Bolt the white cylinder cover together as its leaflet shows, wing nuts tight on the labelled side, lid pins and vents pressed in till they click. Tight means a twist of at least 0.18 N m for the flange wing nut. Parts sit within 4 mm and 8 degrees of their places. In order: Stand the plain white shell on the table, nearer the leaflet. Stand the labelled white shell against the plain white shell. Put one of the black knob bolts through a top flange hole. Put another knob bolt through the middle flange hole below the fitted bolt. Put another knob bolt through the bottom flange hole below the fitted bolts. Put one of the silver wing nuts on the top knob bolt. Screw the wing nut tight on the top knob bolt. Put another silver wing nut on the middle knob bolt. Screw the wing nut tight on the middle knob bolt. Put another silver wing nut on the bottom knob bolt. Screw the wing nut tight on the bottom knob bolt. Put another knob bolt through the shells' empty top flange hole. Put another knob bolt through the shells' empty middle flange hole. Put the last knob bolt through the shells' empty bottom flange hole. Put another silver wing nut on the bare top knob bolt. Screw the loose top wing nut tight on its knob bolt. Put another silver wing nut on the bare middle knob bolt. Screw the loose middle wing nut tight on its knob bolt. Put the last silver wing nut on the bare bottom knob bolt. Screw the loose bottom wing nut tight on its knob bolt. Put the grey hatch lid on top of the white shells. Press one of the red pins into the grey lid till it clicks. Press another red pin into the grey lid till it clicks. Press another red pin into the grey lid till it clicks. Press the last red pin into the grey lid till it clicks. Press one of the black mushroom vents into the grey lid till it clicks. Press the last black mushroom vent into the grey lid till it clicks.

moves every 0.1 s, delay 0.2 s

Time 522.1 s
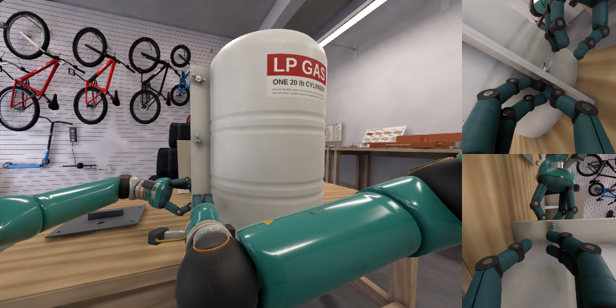C503 R482543336474519595499402519020t500481646i512518647m488518647e570517294 L476541357598512486483586451002t500513645i512483646m488506641e409528291 E506503

Rt500527500i500501506m500496504
Rt500546492i500495508m500493507
Rt500551483i500491505m500492506
Ri500491502
Ri500493500m500491500
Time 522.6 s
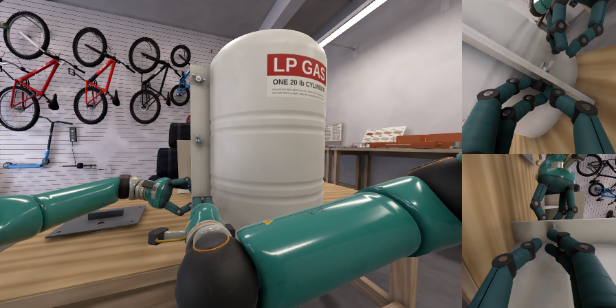C503 R482543336474519595499402519000t500505647i512520653m488516652e570517294 L476541357598512486483586451002t500513645i512483646m488506641e409528291 E506503

Rt500519487i500492499m500488498
Rt500516489i500492499m500488499
R500500501501499497500t500517488
R503500505505498480500t500515490e495484509
R506500510510496462500m500487498e490471516
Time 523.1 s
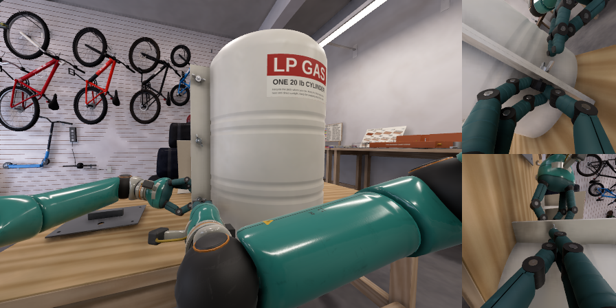C503 R482543336474519595499402519000t500522643i512524657m488523657e570517294 L476541357598512486483586451002t500513645i512483646m488506641e409528291 E506503

R506497509512495454500t500516489e487467517
R507496505512495452500t500515490m500490499e485468515 Lt500482491i500525488m500504497
R506494502512496453500t500516489m500491499e482468513
R505493502512496453500t500515490e480467511
R504492502513496452500m500486498e478467508
